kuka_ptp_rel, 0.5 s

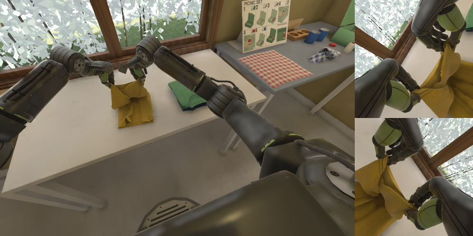R joints 67 12 -50 70 38 -71 13, 664 -47 136, 13 -6 -99, 89 45 9, 2, tips 16 33 123, 21 52 124, 5 48 126, -13 47 122, -28 49 109. L joints 77 22 -69 67 59 -57 13, 676 76 138, 13 0 -99, -86 50 -12, 1, tips 14 -31 123, 18 -48 125, 5 -47 126, -13 -47 122, -27 -49 109. Torso joints 344. Base. Head -20 52. Camera 95 -25 545, 58 -21 -79, -34 -94 0

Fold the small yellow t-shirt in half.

R: PTP_REL {A1 -0.72, A2 1.69, A3 0.50, A4 1.92, A5 1.85, A6 0.71, A7 -2.78}
R: GRIP(0.0)
L: PTP_REL {A1 -0.45, A2 0.61, A3 -0.70, A4 4.33, A5 -4.42, A6 -1.37, A7 7.08}
L: GRIP(0.0)
